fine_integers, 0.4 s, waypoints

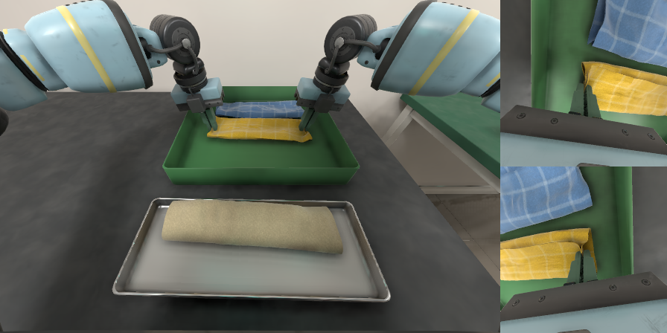R 652 -155 29, 9 15 -99, 1 -99 -15, 3. L 654 109 29, 10 -15 -98, -2 -99 15, 3. Base. Head 0 49. Camera 249 0 311, 66 0 -75, 0 -100 0
65168,-15489,2948,-29906,-59,-1348,267,65411,10906,2886,29858,-162,1451,295,0,0,0,9,8502

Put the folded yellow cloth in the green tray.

65390,-15789,2831,-30041,-98,-1610,1767,65535,11181,2821,29924,-127,1449,1794,2,-15,1,14,8475
